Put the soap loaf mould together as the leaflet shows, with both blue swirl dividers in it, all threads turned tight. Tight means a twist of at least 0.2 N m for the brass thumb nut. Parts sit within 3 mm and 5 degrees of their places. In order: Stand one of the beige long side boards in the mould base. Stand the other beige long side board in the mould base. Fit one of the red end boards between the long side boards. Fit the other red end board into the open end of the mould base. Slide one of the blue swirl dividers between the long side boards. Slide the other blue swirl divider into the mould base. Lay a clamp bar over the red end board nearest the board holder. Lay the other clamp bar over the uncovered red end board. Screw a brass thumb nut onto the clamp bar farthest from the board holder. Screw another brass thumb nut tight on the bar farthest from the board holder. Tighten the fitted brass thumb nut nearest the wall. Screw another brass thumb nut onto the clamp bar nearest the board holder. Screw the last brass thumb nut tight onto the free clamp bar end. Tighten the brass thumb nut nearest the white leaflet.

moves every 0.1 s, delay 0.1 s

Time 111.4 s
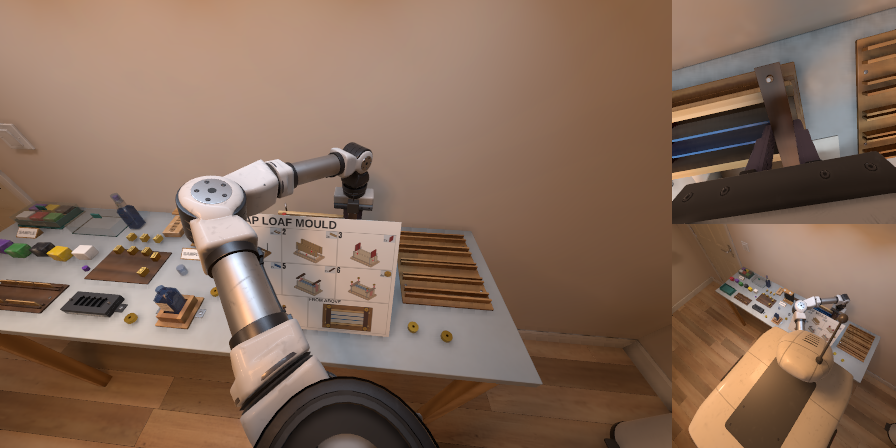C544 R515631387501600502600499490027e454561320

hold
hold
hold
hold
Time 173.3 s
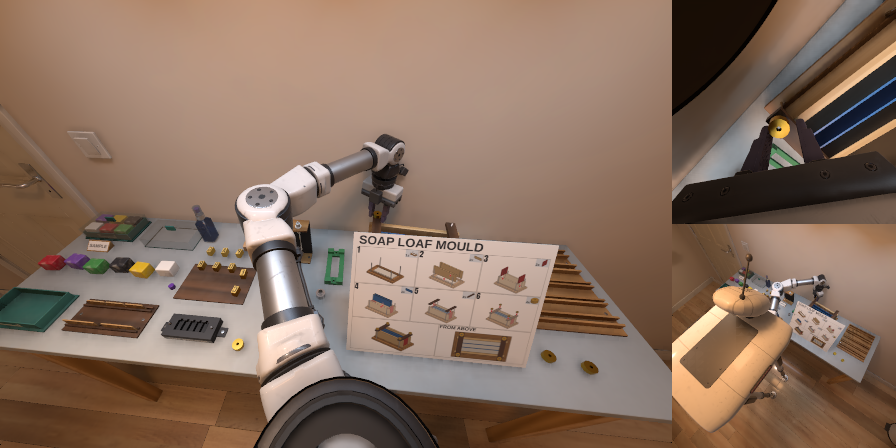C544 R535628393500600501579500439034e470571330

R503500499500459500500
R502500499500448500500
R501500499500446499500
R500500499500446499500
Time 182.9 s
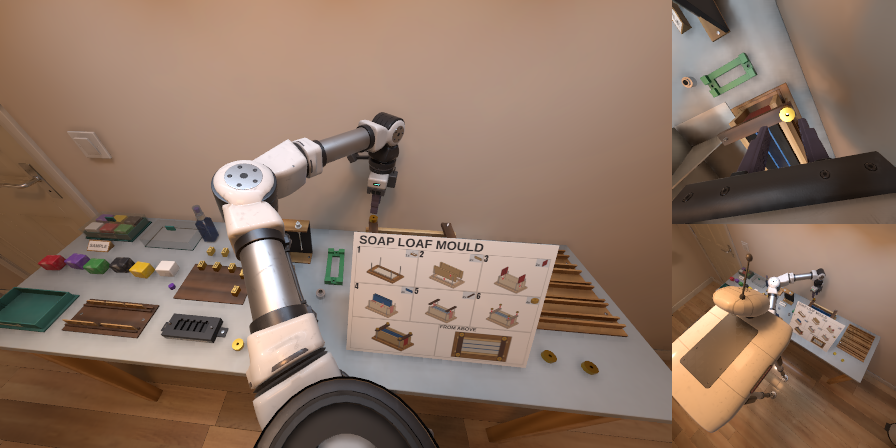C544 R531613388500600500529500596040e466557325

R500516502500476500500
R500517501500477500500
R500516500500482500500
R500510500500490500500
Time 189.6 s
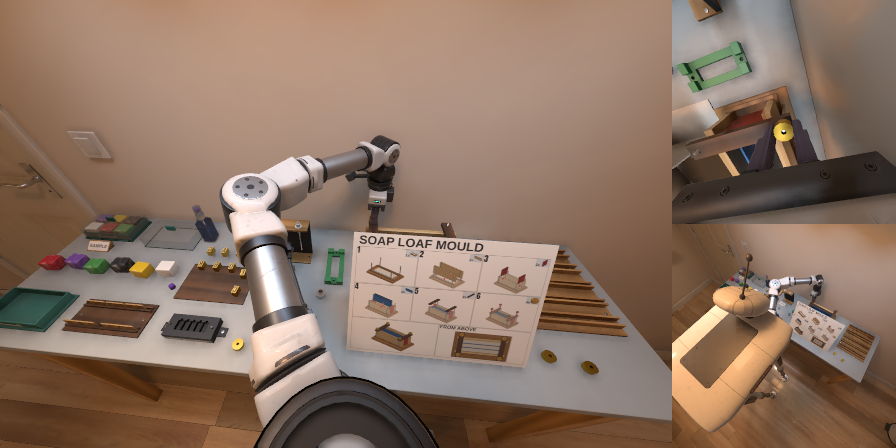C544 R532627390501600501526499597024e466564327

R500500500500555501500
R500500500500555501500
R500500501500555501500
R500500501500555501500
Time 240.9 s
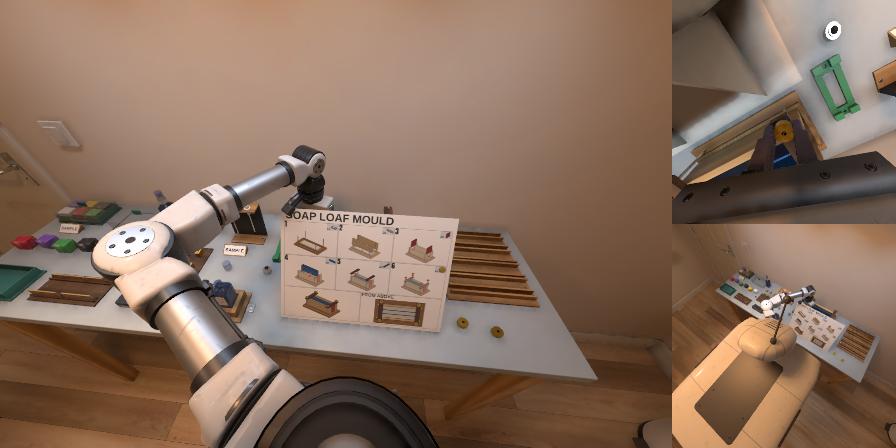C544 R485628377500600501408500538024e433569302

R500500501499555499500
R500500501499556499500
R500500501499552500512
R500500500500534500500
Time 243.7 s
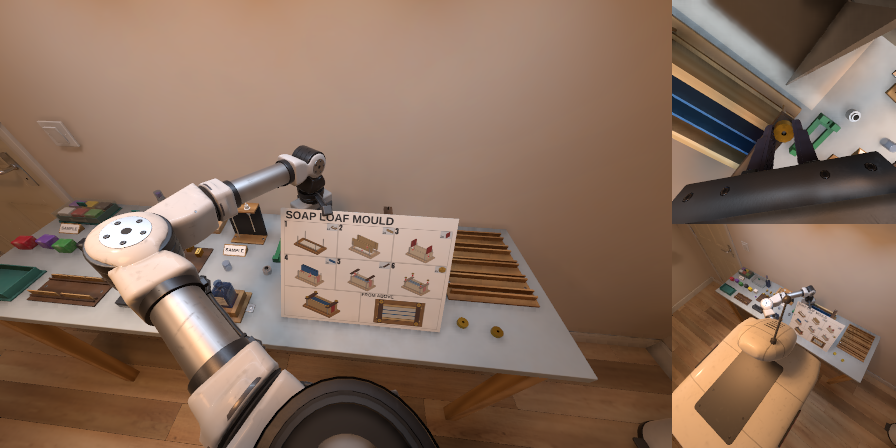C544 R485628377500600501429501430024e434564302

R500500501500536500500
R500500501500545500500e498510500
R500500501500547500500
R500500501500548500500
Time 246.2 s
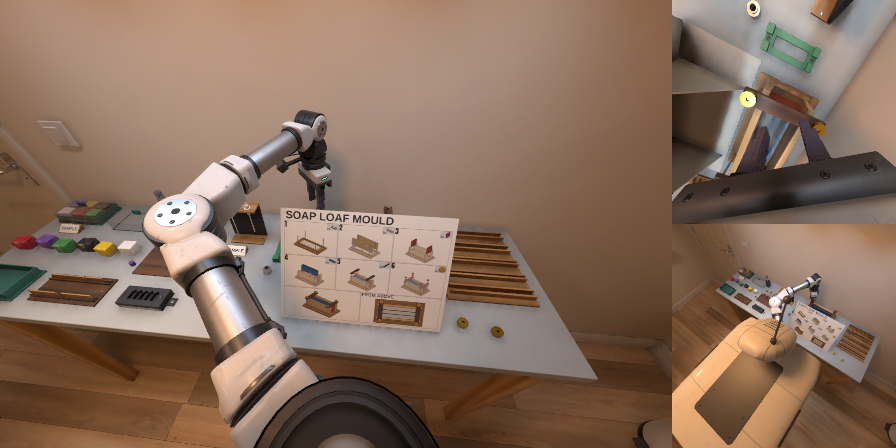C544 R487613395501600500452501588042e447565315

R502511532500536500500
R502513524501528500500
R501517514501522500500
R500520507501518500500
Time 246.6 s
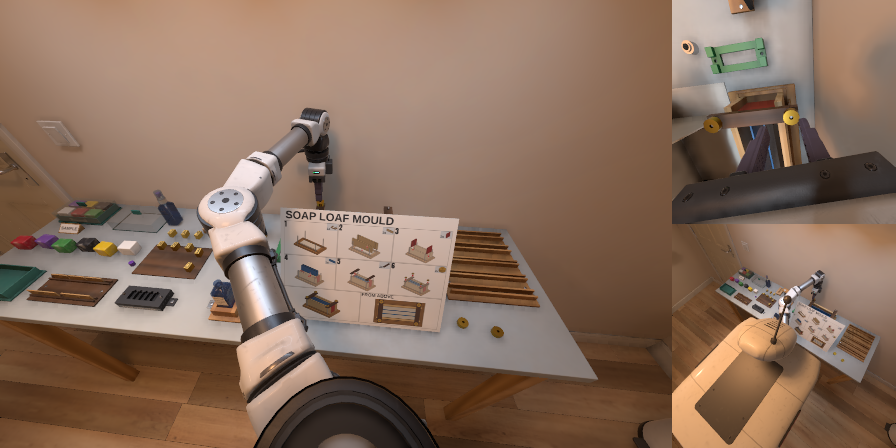C544 R488617409501600499503501600042e459568324

R500515502500511501500
hold
R500500500500500500500
hold
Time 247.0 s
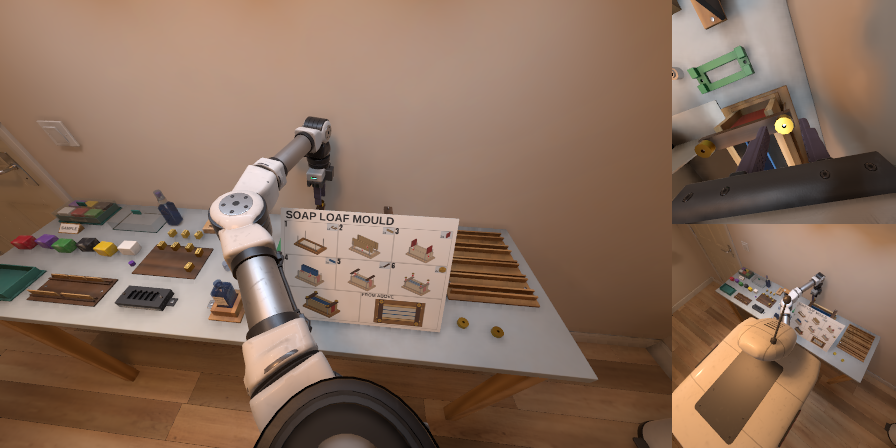C544 R488623411500600499520501598042e460571325

R500502500
R501509500
R501516500501499500500
R500514500
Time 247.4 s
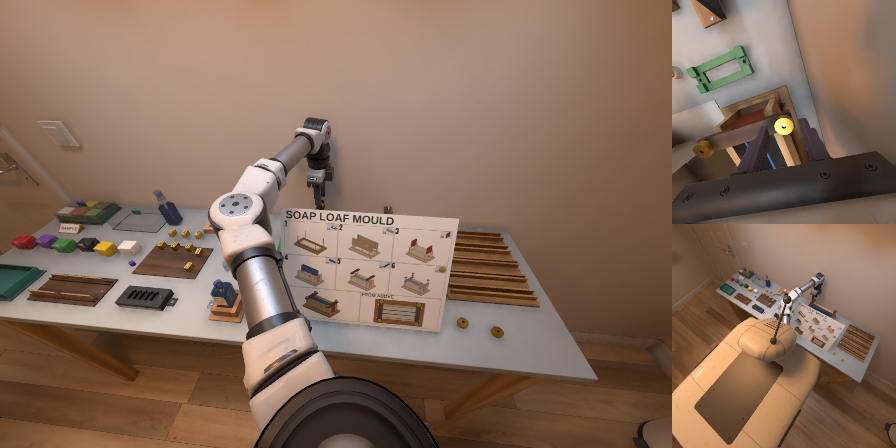C544 R488624411500600500520500598042e460572325

hold
hold
R500499500500500500460
R500500500500500500460
R500500500500500500460
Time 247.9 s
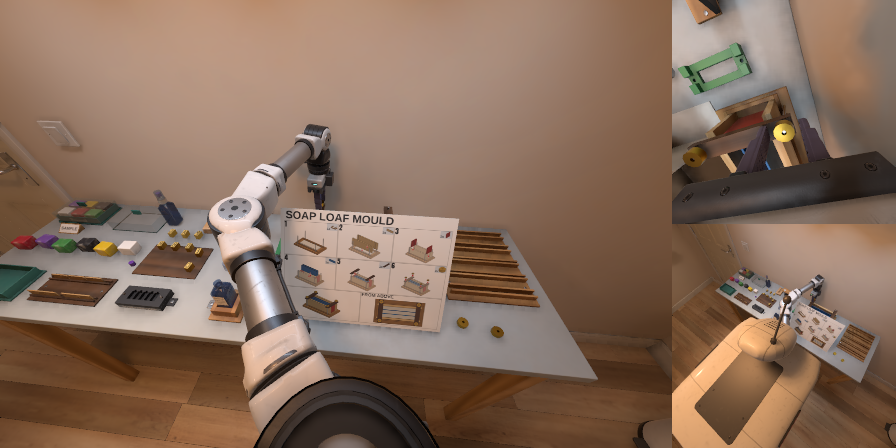C544 R488627411500600500519500598042e459574325

hold
hold
R500500500500500500472
hold
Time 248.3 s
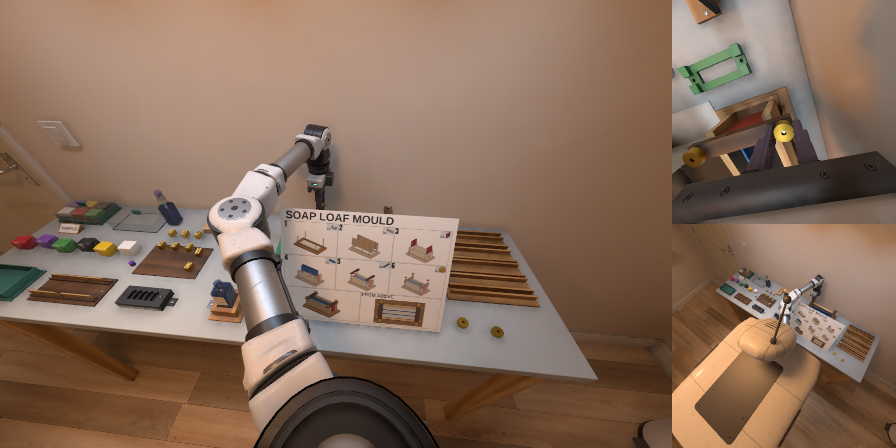C544 R488627411500600500519500598025e459574325

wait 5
R500500500500516500500
R500500500500529500500
R500500500500523500500
hold
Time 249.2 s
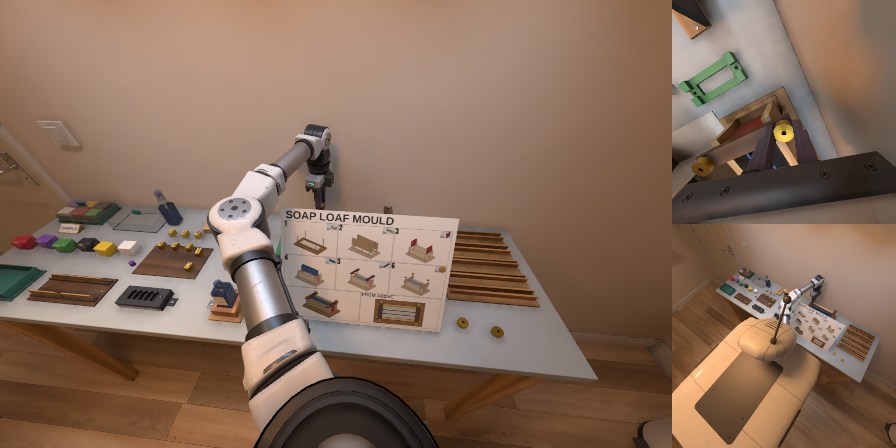C544 R488628411500600500538499593024e459574325

R500500500500502500500
hold
hold
R500500500499517500500
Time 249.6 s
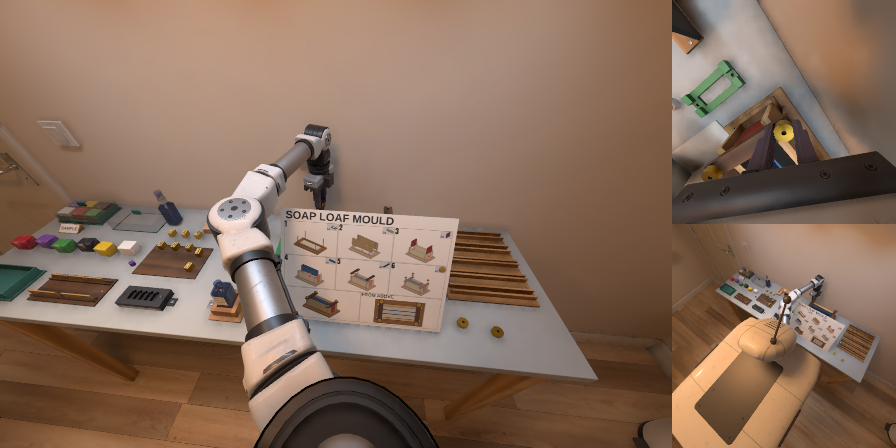C544 R488628411500600501545499589024e459574325

R500500500499534499500
R500500500499542499500
R500500500499540500500
R500500500500526500500
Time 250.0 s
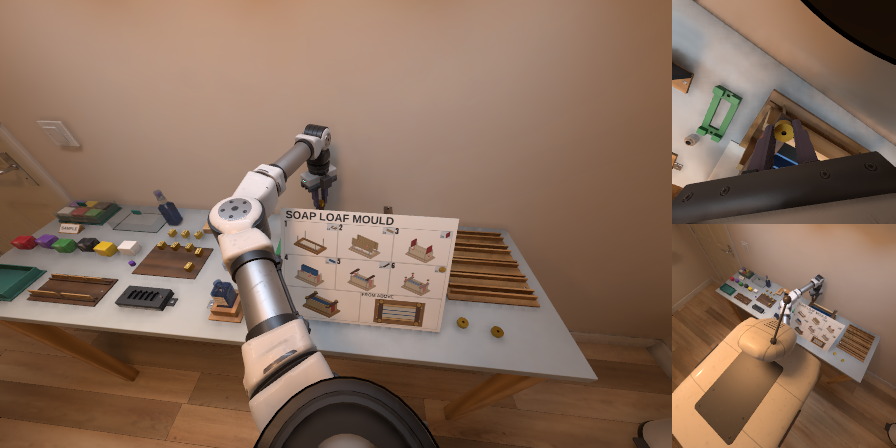C544 R488628411500600500580500561024e459574325

R500500500500511500500
hold
hold
R500500500500518500500
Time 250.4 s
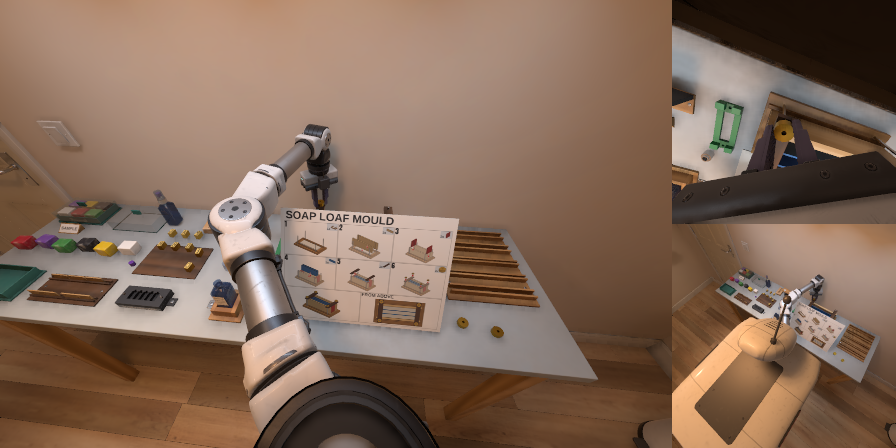C544 R488628411500600500588500548024e459574325

R500500500500535500500
R500500500500542499500
R500500500500540499500
R500500500500527500500
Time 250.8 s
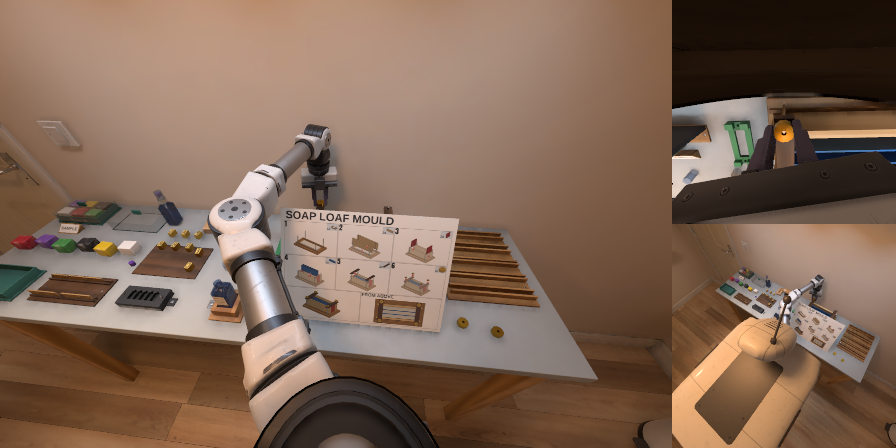C544 R488628411500600500599500512024e459574325

hold
R500500500499504500500
hold
R500500500500502500500
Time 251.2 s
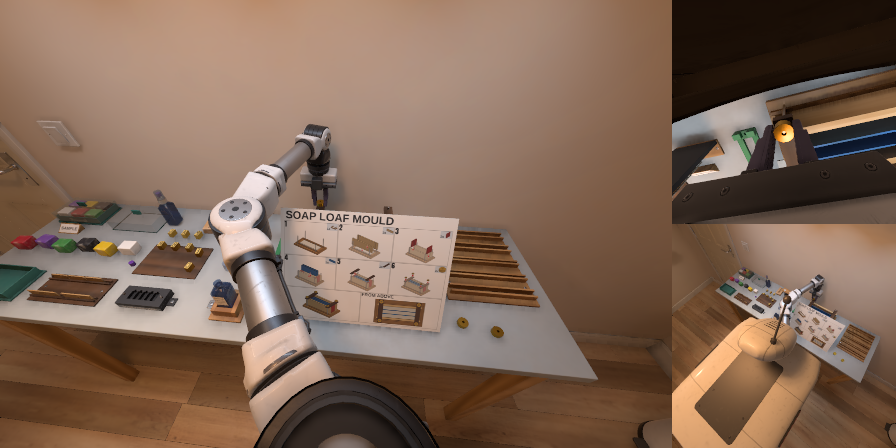C544 R488628411500600500599500489025e459574325

hold
hold
R500500500500501500511
hold
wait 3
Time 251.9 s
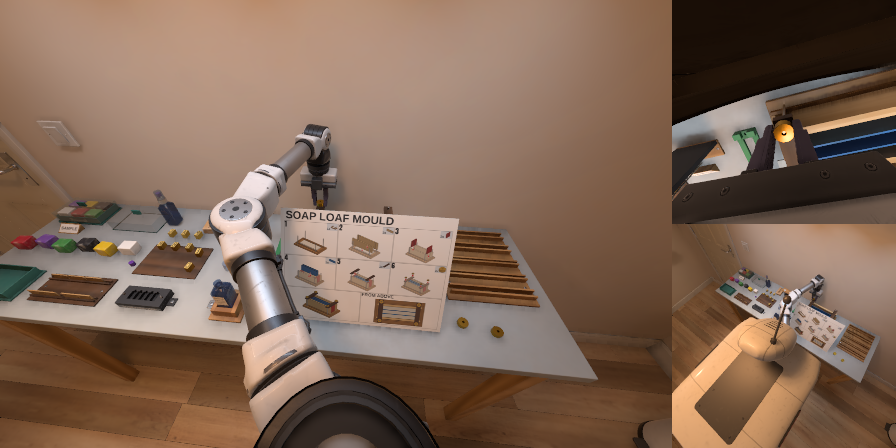C544 R488628411500600500599500489029e460574325

hold
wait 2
R500487499500500500506
R502473497
R511465489
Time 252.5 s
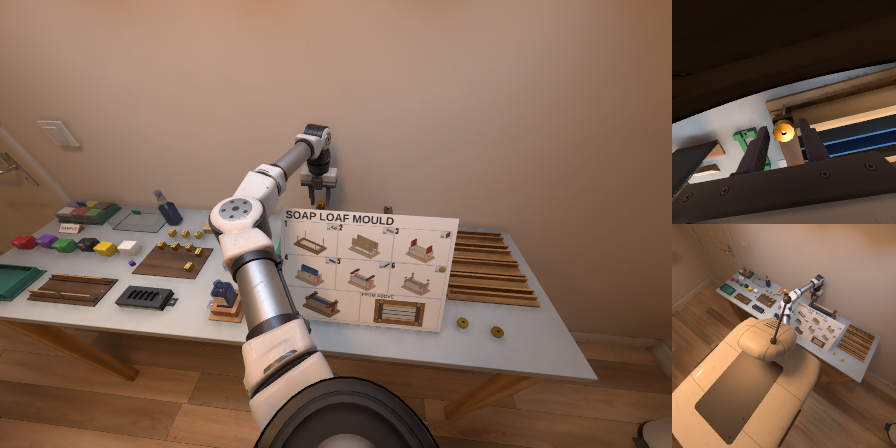C544 R488627411500600500599500488042e460573325

R521465478
R530467468
R535469462
R538470460
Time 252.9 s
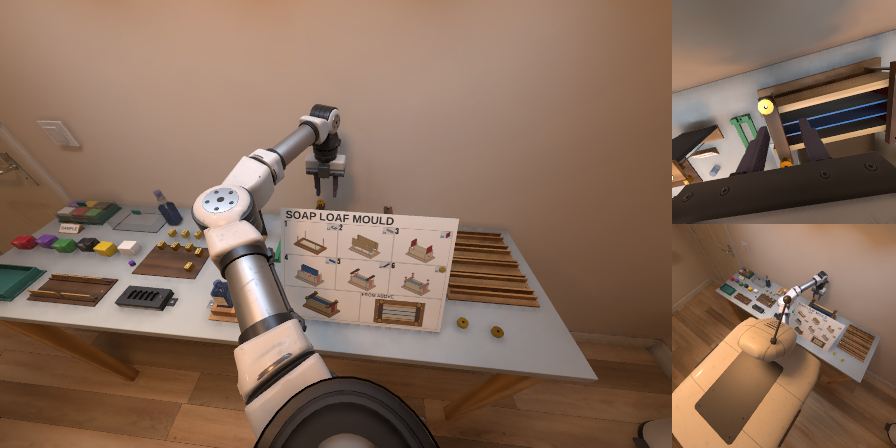C544 R494613404500600500599500488042e456566322

R539470459
R539471458
R539471458
R539473458
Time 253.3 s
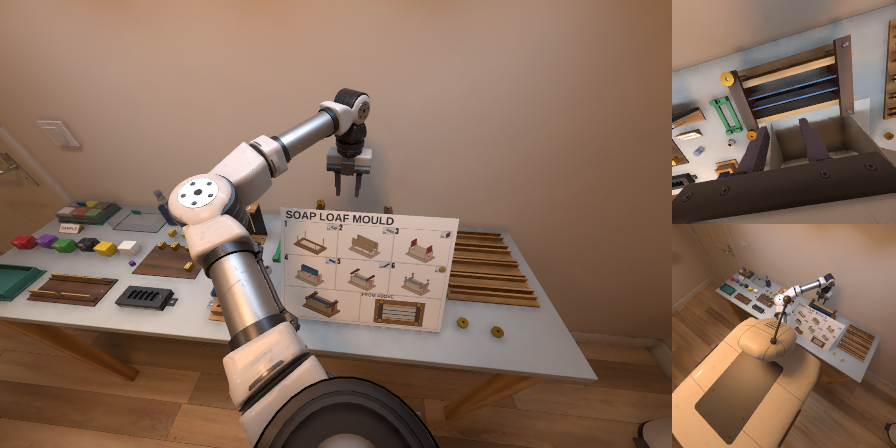C544 R510601388500600500599500488042e453559318

R541475457
R542477456
R542480456
R543486456500500500500
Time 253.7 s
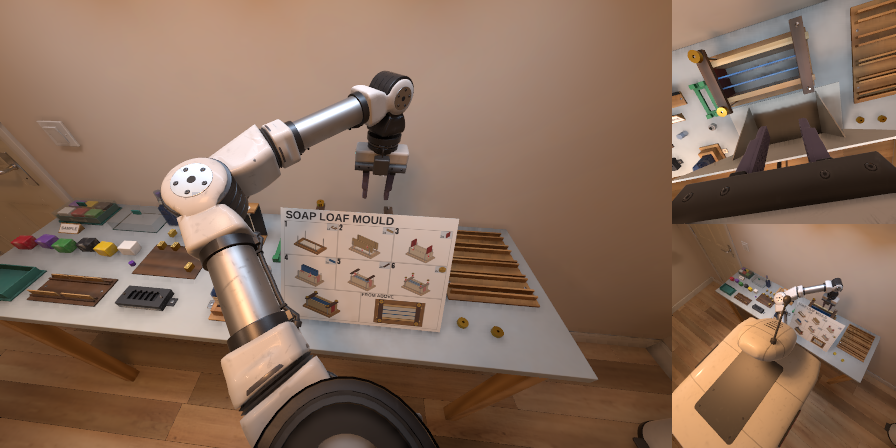C544 R529589367500600500599500488042e456552318

R545493455
R545503456
R545513458499499499500
R543525462499493499500
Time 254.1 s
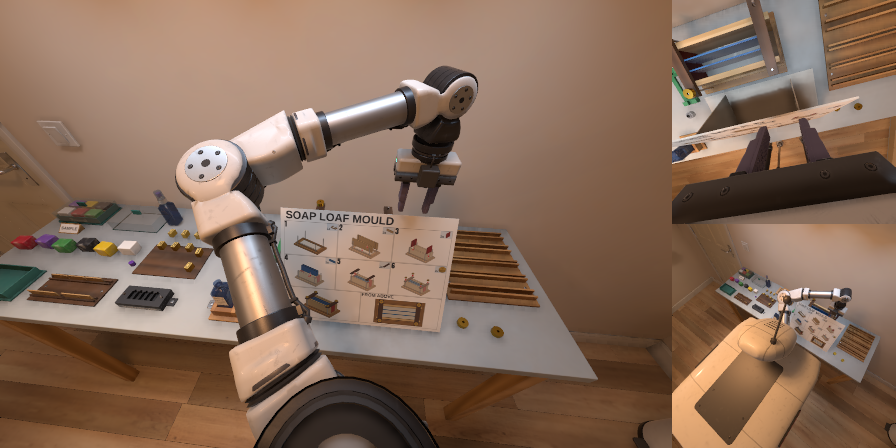C544 R547586349500600501599501488042e463547320

R540535467500484500500
R536543472500474500500e526508514
R534547475500468500500e526520518
R531551478500463499500e527520516
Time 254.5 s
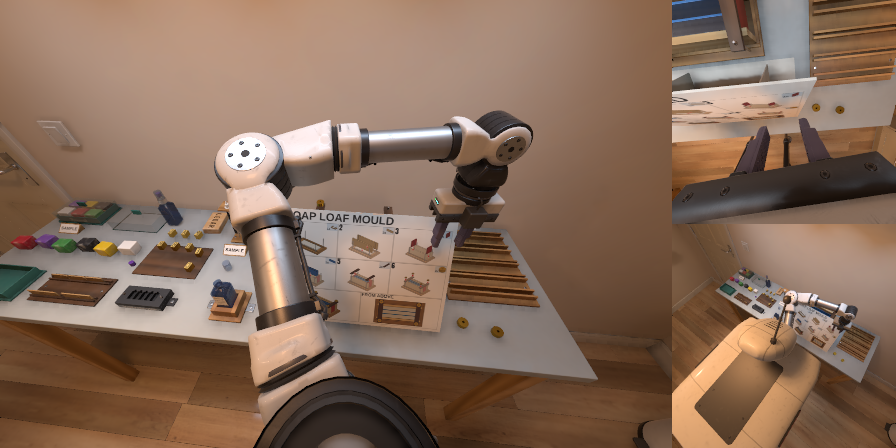C544 R562597336499600500600501504042e474547325

R529553480501461500500e528512512
R528553481501461500500
R528553482501462499500
R527552483500465499500
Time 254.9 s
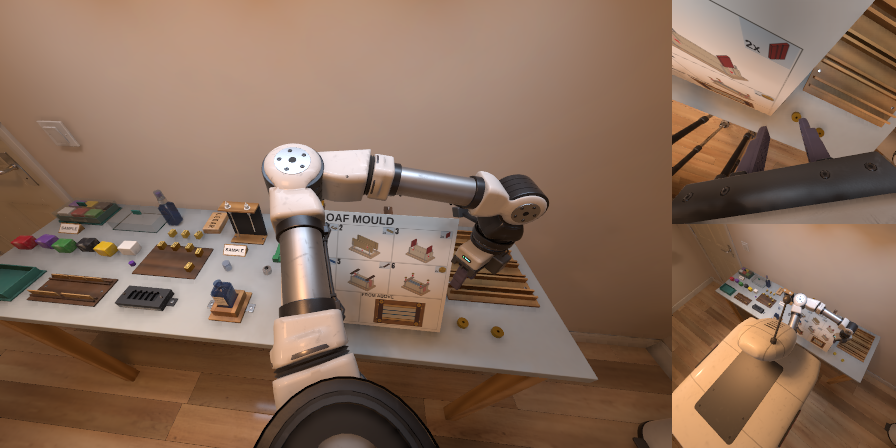C544 R576621326499600500581500559042e487554331

R524549485500469499500
R515540490500478500500
R506529496501487500500
R501516499
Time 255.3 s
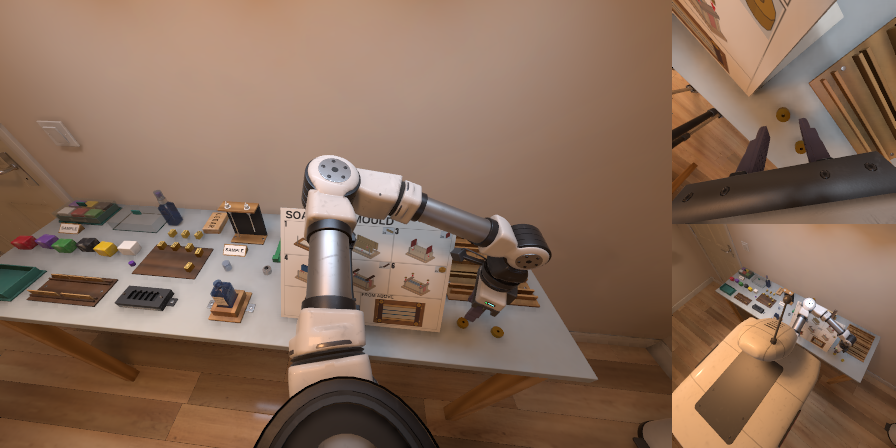C544 R585639320500600500551500586042e499560334

hold
hold
hold
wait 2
R500499501
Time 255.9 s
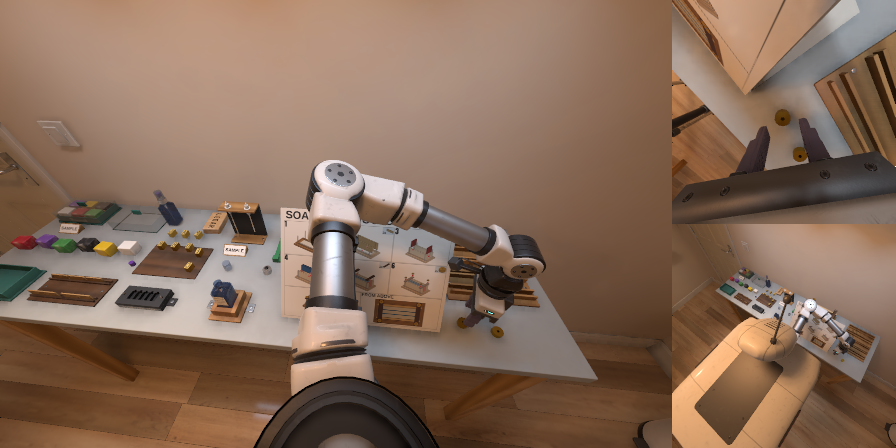C544 R586645319500600500544500590042e500562335

hold
hold
hold
R500512498
R499524497
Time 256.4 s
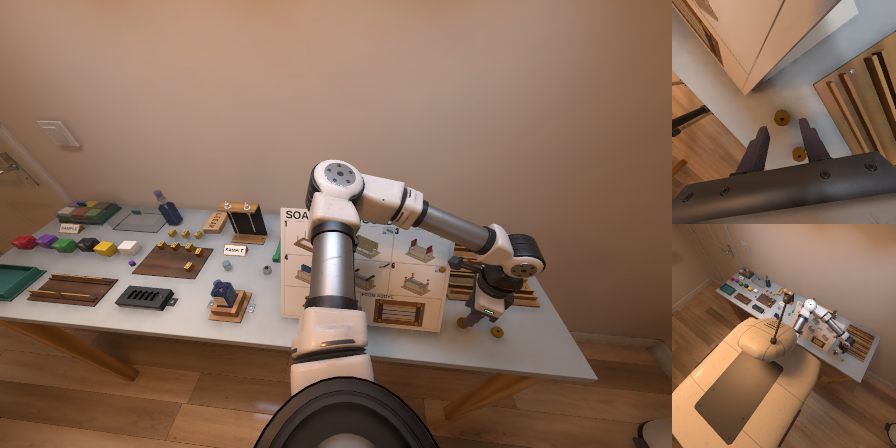C544 R586645320500600500544500590042e500562335

R499529497
R500525499
R500515500
hold
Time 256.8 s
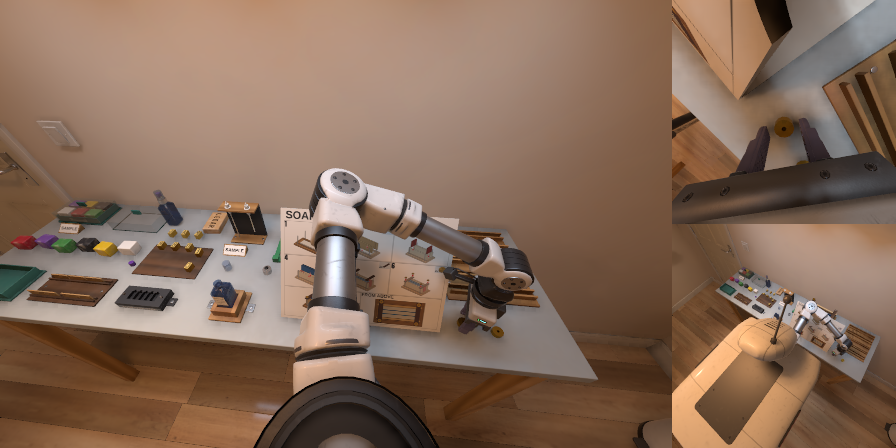C544 R586654319500600500544500590042e502567336

hold
R500500500500500500460
R500500500500500500460
R500500500500500500460
hold
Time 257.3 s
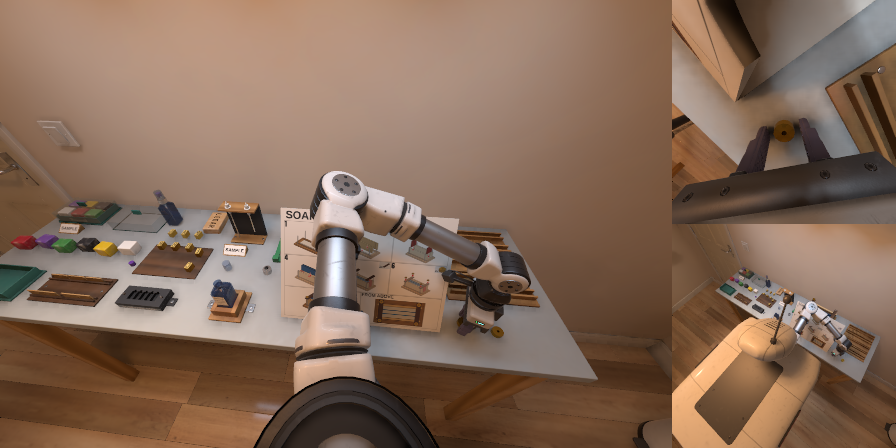C544 R586657319500600500544500590042e502568336

R500500500500500500467
hold
hold
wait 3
R500487500
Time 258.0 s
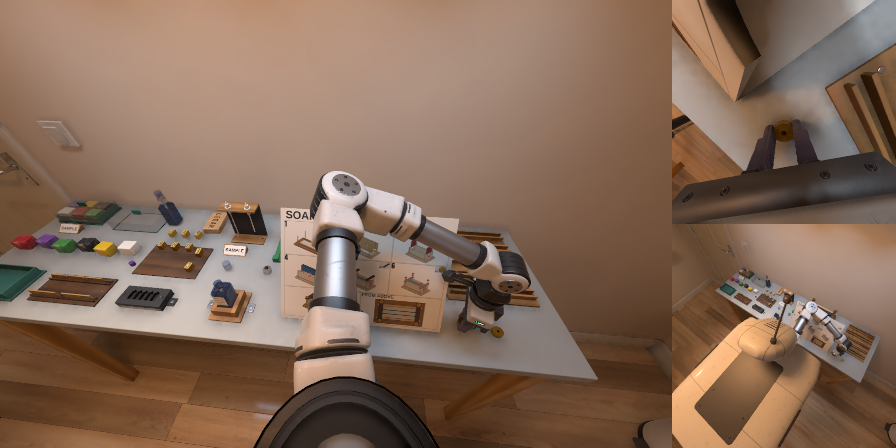C544 R586657319500600500544500590024e502568336

R500473501500497500500
R497460504500486500500
R493452508500474500500
R489445511500464500500
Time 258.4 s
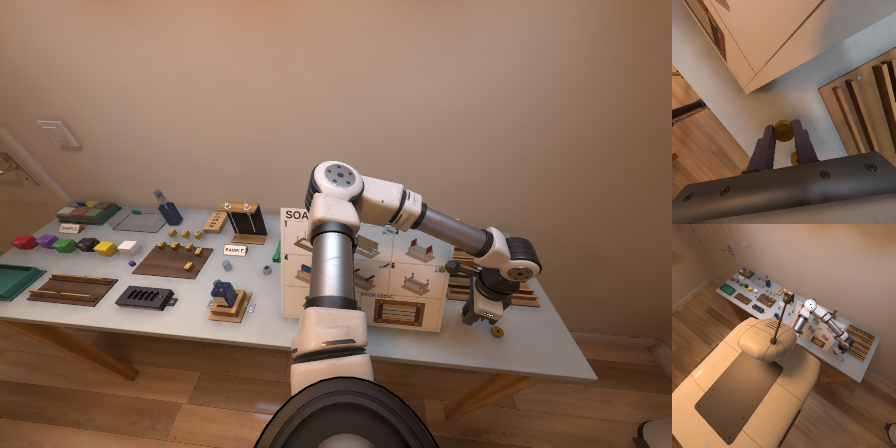C544 R585644320500600500532500595024e500563335

R488441512500458500500e477475491
R488442513500456500500e478483492
R488444513500456500500e481492495
R489446513500455500500e484493495
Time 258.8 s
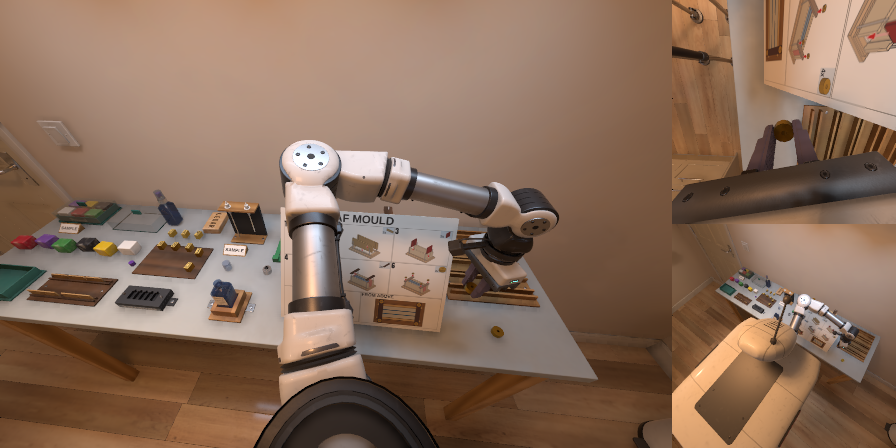C544 R580620325501600500473500596024e491552331

R489448513500455500500e487493495
R488450516501455500500e490490494
R487453520501456501500e491490495
R485458526500456500500e491485492
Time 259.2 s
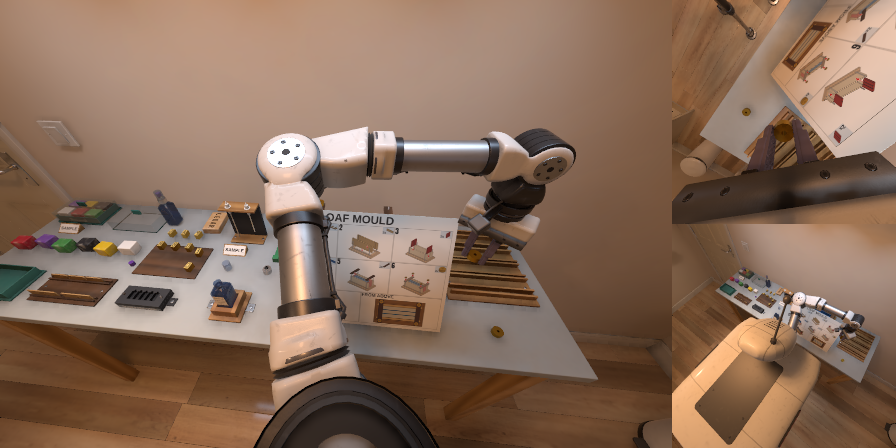C544 R575598331501600501420500560024e485549329

R484464531500455500500e490480489
R482474539500455500500e491486492
R481484544501456500500e494500498
R479495547500457500500e494504500
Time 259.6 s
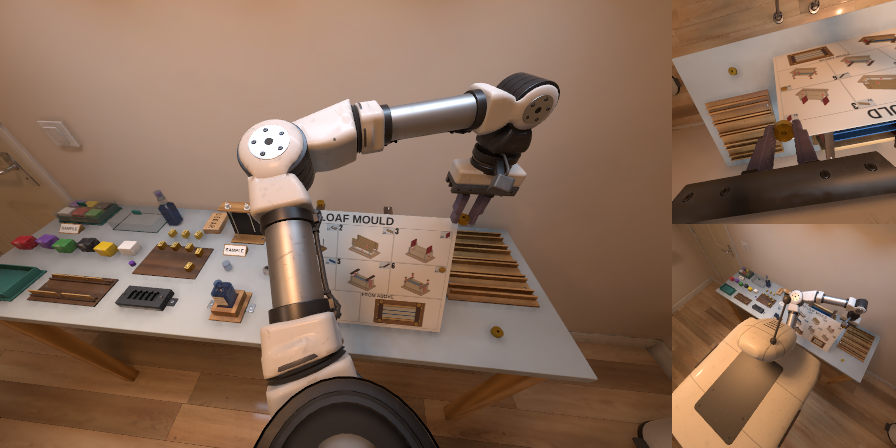C544 R569586343501600501400500508024e481542325

R479503546500457500500e495500499
R478515541501458501500e492501498
R478528534501459501500
R477542526501458500500
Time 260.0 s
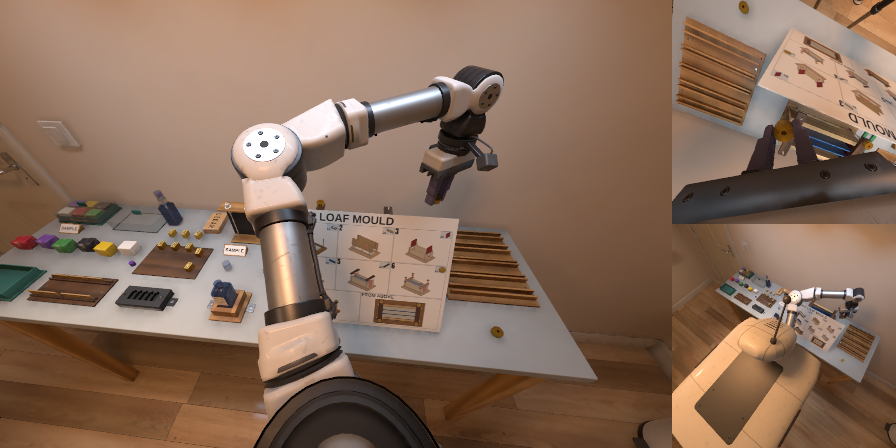C544 R559588363500600501419500442024e479544325

R476550519501457500500
R477553512501459500500
R479551508501463500500
R486542504500473500500
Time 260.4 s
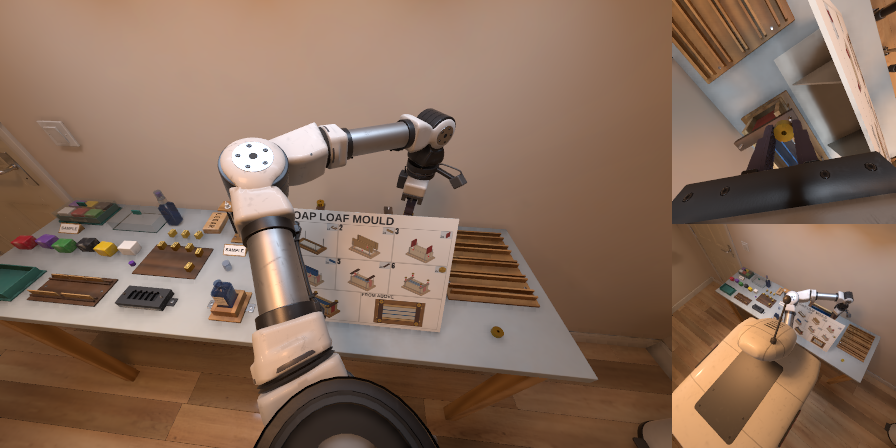C544 R549609371500600501466501406024e472548325

R493530502500483500500
R498515500500492500500
R500505500
hold
